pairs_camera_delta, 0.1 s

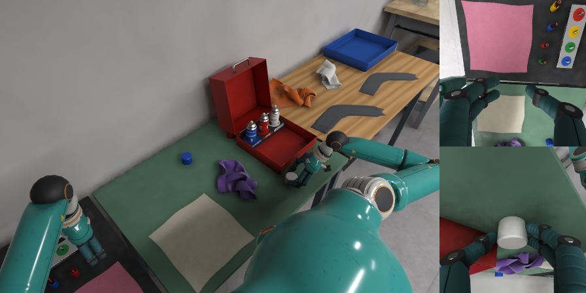R 284 121 1178, -50 59 63, -5 70 -71, 42, tips 0 -31 145, 12 27 147, -12 29 147. L -324 258 759, 3 71 70, -69 -50 53, 39, tips 0 29 146, 12 -28 147, -12 -28 147. Base. Camera 948, -2 -71 -70

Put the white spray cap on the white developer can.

R: position x=+0 y=+0 z=+0 grip=-18 thumb thumb_x=+0 thumb_y=+4 thumb_z=+0 index index_x=+0 index_y=-3 index_z=+0 middle middle_x=+0 middle_y=-5 middle_z=+0 | L: position x=+0 y=+0 z=+0 grip=+1 thumb thumb_x=+0 thumb_y=+0 thumb_z=+0 index index_x=+0 index_y=+0 index_z=+0 middle middle_x=+0 middle_y=+0 middle_z=+0 | base forward=+0 left=+0 turn_left=+0.0
